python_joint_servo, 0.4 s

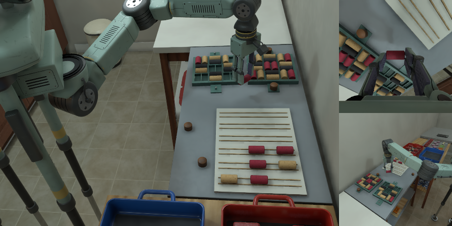R joints -45 108 85 85 72 96 27, 783 1 96, 1 0 -100, -93 -36 -1, 44. Torso joints 619. Base. Camera 372 -874 795, 12 74 -66, 96 -25 -11
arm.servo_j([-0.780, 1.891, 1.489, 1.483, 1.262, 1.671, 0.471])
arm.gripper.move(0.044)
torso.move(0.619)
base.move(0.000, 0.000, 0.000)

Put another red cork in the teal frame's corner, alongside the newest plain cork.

arm.servo_j([-0.861, 1.893, 1.523, 1.373, 1.267, 1.674, 0.349])
arm.gripper.move(0.040)
